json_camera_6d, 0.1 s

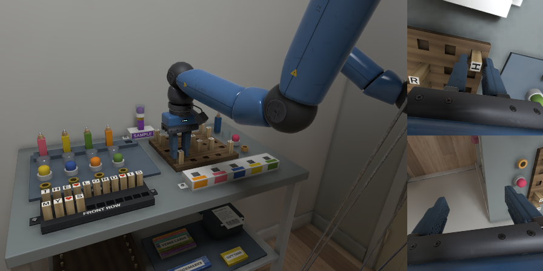R 296 -117 932, -19 86 48, -86 9 -50, 94. L -71 50 809, -6 92 38, -85 15 -51, 27. Base. Camera 1255, 6 -92 -38
{"right": {"position": [0.296, -0.117, 0.932], "rotation": [0.470, 0.507, -0.722, -0.861, 0.085, -0.501], "gripper": 0.094}, "left": {"position": [-0.071, 0.050, 0.809], "rotation": [0.528, 0.352, -0.773, -0.847, 0.155, -0.508], "gripper": 0.027}, "base": [0.000, 0.000, 0.000]}

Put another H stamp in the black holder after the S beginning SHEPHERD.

{"right": {"position": [0.296, -0.117, 0.932], "rotation": [0.470, 0.507, -0.722, -0.861, 0.085, -0.501], "gripper": 0.094}, "left": {"position": [-0.072, 0.051, 0.810], "rotation": [0.528, 0.354, -0.772, -0.847, 0.154, -0.509], "gripper": 0.000}, "base": [0.000, 0.000, 0.000]}
